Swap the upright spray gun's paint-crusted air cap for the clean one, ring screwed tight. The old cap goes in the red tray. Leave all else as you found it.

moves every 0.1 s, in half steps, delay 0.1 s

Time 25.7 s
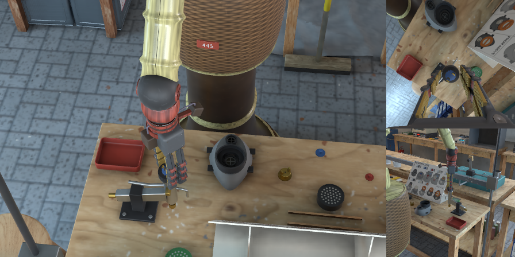C552 R472804455500600500547500412054e486654521

R499496503500616500500
R499496503500614500500
R499498503500614500500
R498498504500608500481
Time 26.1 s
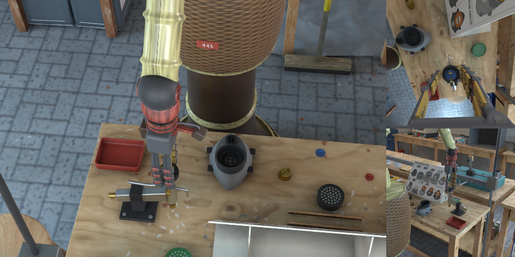C552 R472803455500600500467500406054e486654521

R497498502500576500500
R498496501500538500500
R499496503
hold
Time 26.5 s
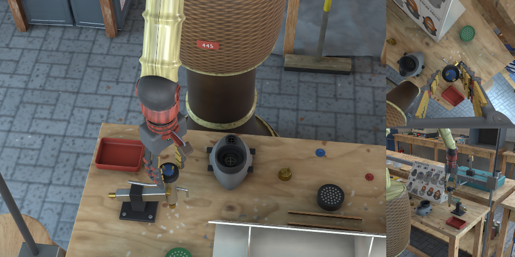C552 R471804455500600500422500437054e486654521

R499496503499500498500
hold
hold
hold
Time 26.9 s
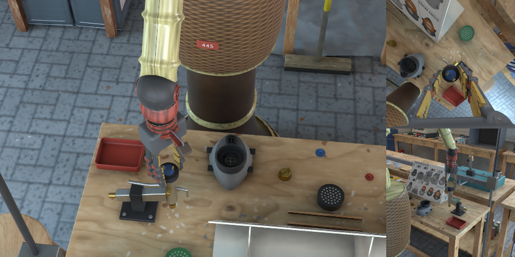C552 R471804455500600500421500438045e486654521

R499498503500484500500
R499498503500464500500
R499498503500432500500
R499498503500404500500
